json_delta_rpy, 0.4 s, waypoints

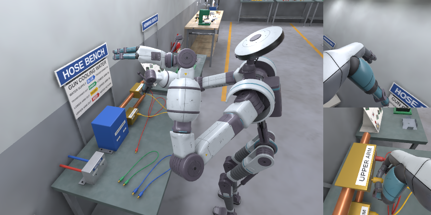R 881 -41 190, 44 29 -85, 4 -95 -31, 2, tips 22 41 133, 27 71 135, 9 56 78. L 568 493 755, 95 -16 -28, -27 -87 -41, 119, tips 21 14 152, 30 -130 154, 6 -130 154. Base. Camera 53 1179 1058, 39 -73 -57, -89 -45 -4

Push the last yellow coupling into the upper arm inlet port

{"right": {"position": {"x": 10.5, "y": 2.9, "z": -1.0}, "rotation": {"roll": -0.2, "pitch": -0.4, "yaw": -0.4}, "grip": 0.00, "thumb": {"thumb_x": 5.2, "thumb_y": 21.3, "thumb_z": -10.5}, "index": {"index_x": 4.4, "index_y": -19.7, "index_z": -11.2}, "middle": {"middle_x": 0.0, "middle_y": -1.1, "middle_z": 1.0}}, "left": {"position": {"x": 1.3, "y": 0.0, "z": -0.8}, "rotation": {"roll": 0.0, "pitch": 0.2, "yaw": 0.0}}, "base": {"forward": 0.1, "left": 0.0, "turn_left": 0.0}}
